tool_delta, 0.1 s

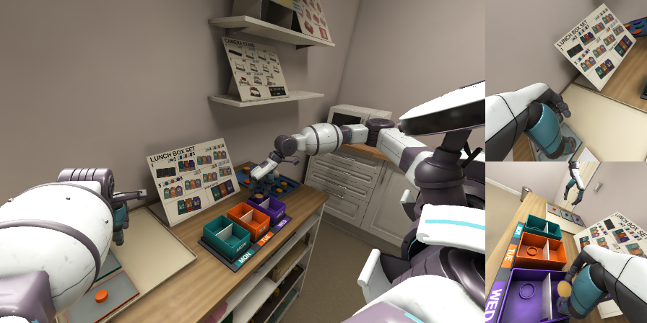R 115 535 843, 2 100 0, -94 2 -34, 21, tips 21 30 153, 23 87 154, 9 56 79. L -328 472 496, 0 100 0, 41 0 -91, 44, tips 22 -26 153, 34 -90 155, 9 -90 154. Base. Camera 628, 3 41 91, 100 -7 0

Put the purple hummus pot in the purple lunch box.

R500501515500500500485t500506499i501495499m500500500 L500501500500500500501t500500500i500500499 B500500500
